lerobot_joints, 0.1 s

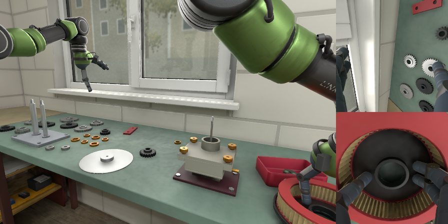R joints 66 22 44 39 -81 63, 329 -608 32, 0 0 -100, -77 -64 0, 64, tips 0 -41 146, 12 40 147, -12 40 147. L joints 5 2 112 -1 -111 -6, 563 259 288, 69 1 -72, -72 1 -69, 126, tips 0 75 145, 12 -74 147, -12 -74 147. Torso joints 823. Base. Camera -121 -441 315, 89 41 -21, 42 -91 2
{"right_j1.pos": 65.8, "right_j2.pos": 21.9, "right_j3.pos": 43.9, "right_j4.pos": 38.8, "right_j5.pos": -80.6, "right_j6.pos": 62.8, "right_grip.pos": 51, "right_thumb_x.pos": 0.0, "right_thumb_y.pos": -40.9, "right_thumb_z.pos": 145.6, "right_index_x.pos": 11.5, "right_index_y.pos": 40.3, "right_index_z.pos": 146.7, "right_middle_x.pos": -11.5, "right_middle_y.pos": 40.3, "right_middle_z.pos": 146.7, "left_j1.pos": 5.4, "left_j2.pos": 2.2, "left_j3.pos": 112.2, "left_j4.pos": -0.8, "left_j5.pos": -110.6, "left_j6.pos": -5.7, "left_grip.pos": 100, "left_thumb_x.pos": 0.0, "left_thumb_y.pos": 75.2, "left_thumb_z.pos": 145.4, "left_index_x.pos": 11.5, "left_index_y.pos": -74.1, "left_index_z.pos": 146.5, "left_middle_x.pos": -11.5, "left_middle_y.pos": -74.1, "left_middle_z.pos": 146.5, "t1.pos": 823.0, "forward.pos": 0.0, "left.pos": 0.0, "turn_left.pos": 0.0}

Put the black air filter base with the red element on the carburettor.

{"right_j1.pos": 65.8, "right_j2.pos": 22.3, "right_j3.pos": 42.9, "right_j4.pos": 38.9, "right_j5.pos": -80.1, "right_j6.pos": 62.4, "right_grip.pos": 44, "right_thumb_x.pos": 0.0, "right_thumb_y.pos": -36.0, "right_thumb_z.pos": 145.6, "right_index_x.pos": 11.5, "right_index_y.pos": 35.4, "right_index_z.pos": 146.7, "right_middle_x.pos": -11.5, "right_middle_y.pos": 35.3, "right_middle_z.pos": 146.7, "left_j1.pos": 5.4, "left_j2.pos": 2.2, "left_j3.pos": 112.2, "left_j4.pos": -0.8, "left_j5.pos": -110.6, "left_j6.pos": -5.7, "left_grip.pos": 100, "left_thumb_x.pos": 0.0, "left_thumb_y.pos": 75.2, "left_thumb_z.pos": 145.4, "left_index_x.pos": 11.5, "left_index_y.pos": -74.1, "left_index_z.pos": 146.5, "left_middle_x.pos": -11.5, "left_middle_y.pos": -74.1, "left_middle_z.pos": 146.5, "t1.pos": 823.0, "forward.pos": 0.0, "left.pos": 0.2, "turn_left.pos": 0.0}
